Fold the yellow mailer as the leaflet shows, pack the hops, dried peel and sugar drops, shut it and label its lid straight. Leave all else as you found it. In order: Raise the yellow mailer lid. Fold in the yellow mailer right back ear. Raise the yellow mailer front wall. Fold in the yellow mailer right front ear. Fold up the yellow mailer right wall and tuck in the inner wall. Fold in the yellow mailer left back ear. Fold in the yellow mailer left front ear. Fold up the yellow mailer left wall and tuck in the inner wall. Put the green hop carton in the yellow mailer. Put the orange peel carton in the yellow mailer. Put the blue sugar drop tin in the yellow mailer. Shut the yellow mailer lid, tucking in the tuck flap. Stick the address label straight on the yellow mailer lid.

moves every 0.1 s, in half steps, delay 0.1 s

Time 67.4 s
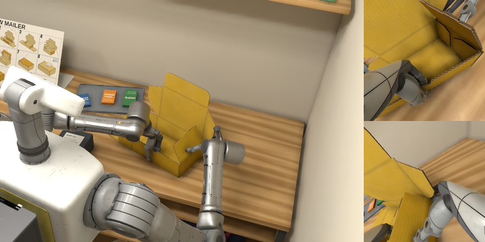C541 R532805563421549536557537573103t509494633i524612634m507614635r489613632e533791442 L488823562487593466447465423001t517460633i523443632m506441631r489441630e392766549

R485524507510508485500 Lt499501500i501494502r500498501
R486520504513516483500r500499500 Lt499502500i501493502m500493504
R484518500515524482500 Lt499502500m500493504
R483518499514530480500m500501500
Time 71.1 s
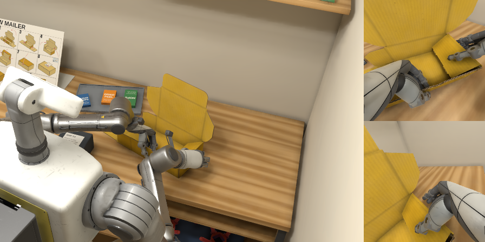C541 R526812557493568573599511499066t512513636i524598639m506594635r489602631e506804438 L487821562516584449443466425005t517462632i524441632m506440631r489442629e378772545

R495502496495506499500t498514498i500495500m500498499e513494511 Lt501496499r498485506
R497504495495506499500t497505500i500501500m500501500e513494511
R497504495495506499500t500518494i500491498m500484498r500498500e512494512 Lr498484506
R497504495493508497500t500515495i500487496m500485499r500494500e512494512 Lt501495499
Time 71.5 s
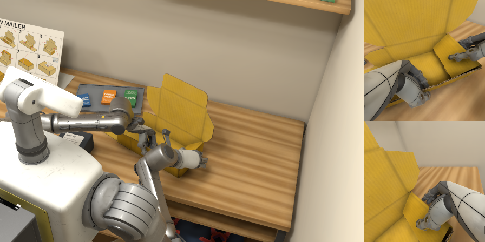C541 R525812556497570571599510494055t514522636i524593639m506592635r489602631e509803439 L487821562516584449443466425005t517462632i524441632m506440631r489441629e378772545

R495504496493508497500t501522492i499483495m500484498r500491500e511492514 Lr498483506
R497504495493508497500t498489500i501505498m500499501r500486500e511492514
R497504495495506499500t498487502i501499500m500505502r500486500e510492513 Lr497483506
R497504495493508500500t498489502i501497500m500503502r500497500 Lr497482506
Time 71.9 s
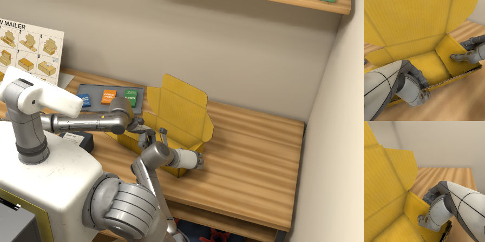C541 R524813555503573568599507488036t515528633i524584635m506577634r489589631e511802442 L487821562516584449444466425005t517462633i524441632m506440631r489441629e378772545

R497506495491510501500r500493500e497496518
R498508497491510501500t500499500i500499500m500497500r500498500 Lr498481507
R498510497491512501500t500499500i500498500m500497500r500495500
R500508496491512501500i500495500m500495500r500495500
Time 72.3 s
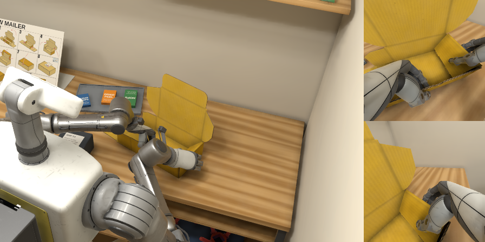C541 R524815554507577564598507480043t514520634i525580635m506579635r489582632e510801445 L487821562516584449444466425004t517461633i524441632m506440631r489440629e378772545

R500508496490512499500i500495500r500495500 Lr497480507
R500508496489512497500i500495500m500495500r500495500
R500510496489512497500t500501500i500499500m500499500r500494500
R501510495491510496500t501509499i499497499m500498499r500493500 Lr497479507
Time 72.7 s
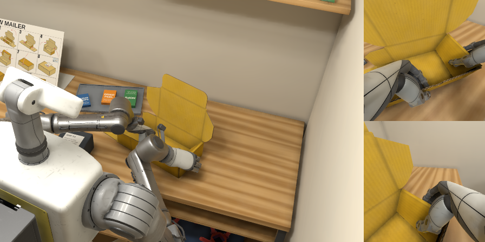C541 R524816553513581557596505471039t513518634i525574635m506573636r489577632e507800449 L487821562516584449444466425004t517461633i524441632m506440631r489440629e378772545

R500508496491510496500t502520496i499492497m500496498
R501506497492510498500t502520496i499491498
R502504499492508498500t502526493i499488497m500494498 Lr497478507
R502502499493506497500t501520495i499493499m500497499
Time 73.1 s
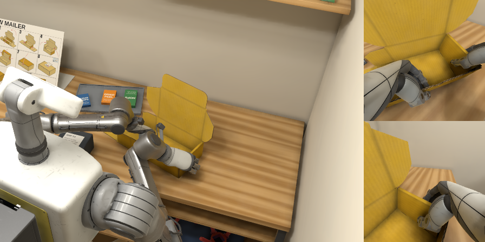C541 R524818552518584551593502464023t515529633i524567633m506569634r489571631e504799453 L487821562516584449444466425004t517461633i524441632m506440631r489440629e378772545

R504502500495504499500t501523493i499491497m500497499
R504504500495504499500t502526492i499488496m500495499r500499500
R504504500495504499500t502526491i499484495m500493499r500496500
R506506499495504499500t502527491r500493500 Lt501497499
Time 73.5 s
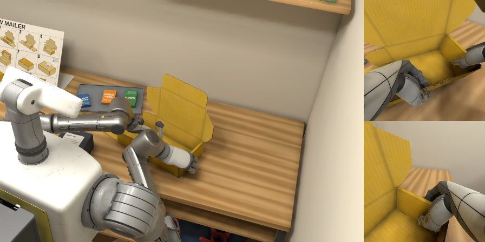C541 R523818552521586547592499461019t516531633i524567634m506565633r489570631e503798455 L487821562516584449444466425004t517461632i524441632m506440631r489440629e378772545

R506506499493504500500t502527491i498483495m500494499
R504508500493504500500t502527490
Rt502527490
R506508499498500501500t502527490
